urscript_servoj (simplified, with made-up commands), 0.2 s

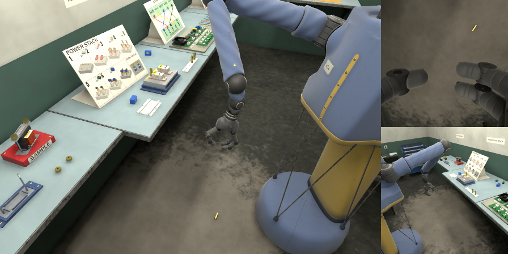R joints 107 18 -136 128 -46 -25 12, 586 -58 658, 25 8 -97, -97 7 -24, 36, tips 0 -34 159, 15 24 160, -15 25 160. Torso joints 560. Base. Camera 859 899 1579, -10 -77 -63, -99 11 3
servoj([1.8618, 0.3209, -2.3745, 2.2379, -0.7962, -0.4394, 0.2072])
rq_move(195)
set_thumb([0.000, -0.034, 0.159])
set_index([0.015, 0.024, 0.160])
set_middle([-0.015, 0.025, 0.160])
set_torso([0.560])
set_base([0.000, 0.000, 0.0000])

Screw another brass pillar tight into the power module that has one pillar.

servoj([1.7717, 0.3021, -2.4079, 2.1963, -0.7582, -0.5049, 0.1760])
rq_move(208)
set_thumb([0.000, -0.028, 0.158])
set_index([0.015, 0.022, 0.160])
set_middle([-0.015, 0.023, 0.160])
set_base([0.000, 0.000, 0.0002])
